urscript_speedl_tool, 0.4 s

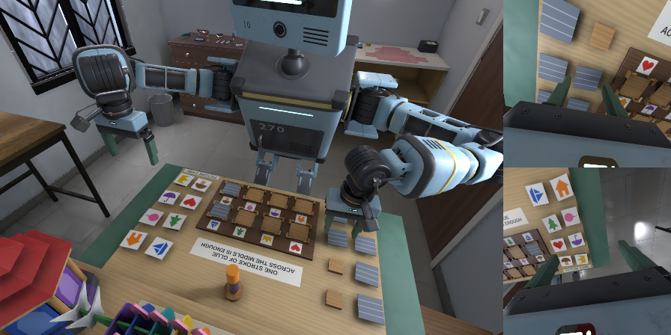R -296 387 505, 0 100 0, -96 0 30, 110. L 238 524 379, 0 100 0, -98 0 22, 58. Base. Camera 1434, 1 64 77, 100 -2 0

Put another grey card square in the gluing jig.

speedl(in_tool([0.000, 0.000, 0.000, 0.00, 0.00, 0.00]), a=5) # right
rq_move(0) # right
speedl(in_tool([0.000, -0.001, 0.016, 0.00, 0.00, 0.00]), a=5) # left
rq_move(120) # left
set_base([0.000, 0.000, 0.000])
